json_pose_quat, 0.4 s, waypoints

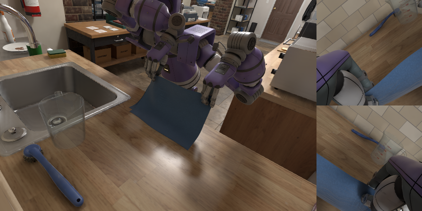R 365 179 143, 6 -1 -100, 100 -1 6, 0, tips 20 47 121, 21 61 127, 6 54 125, -12 49 122. L 366 414 143, 5 0 -100, -100 1 -5, 0, tips 15 -33 124, 21 -48 125, 8 -49 124, -13 -49 123. Camera 912 606 472, -67 -48 -56, -64 76 11
{"right": {"position": [0.365, 0.179, 0.143], "rotation": [0.022, 0.710, 0.703, 0.018], "gripper": 0.000, "thumb": [0.020, 0.047, 0.121], "index": [0.021, 0.061, 0.127], "middle": [0.006, 0.054, 0.125], "ring": [-0.012, 0.049, 0.122]}, "left": {"position": [0.366, 0.414, 0.143], "rotation": [0.015, -0.703, 0.711, -0.018], "gripper": 0.000, "thumb": [0.015, -0.033, 0.124], "index": [0.021, -0.048, 0.125], "middle": [0.008, -0.049, 0.124], "ring": [-0.013, -0.049, 0.123]}}

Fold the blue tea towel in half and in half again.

{"right": {"position": [0.371, 0.176, 0.208], "rotation": [-0.014, 0.693, 0.721, -0.012], "thumb": [0.019, 0.071, 0.107], "index": [0.020, 0.035, 0.115], "middle": [0.005, 0.044, 0.119]}, "left": {"position": [0.360, 0.410, 0.208], "rotation": [-0.016, -0.720, 0.694, 0.013], "thumb": [0.020, -0.072, 0.105], "index": [0.018, -0.028, 0.114], "middle": [0.005, -0.039, 0.119], "ring": [-0.012, -0.047, 0.122]}}
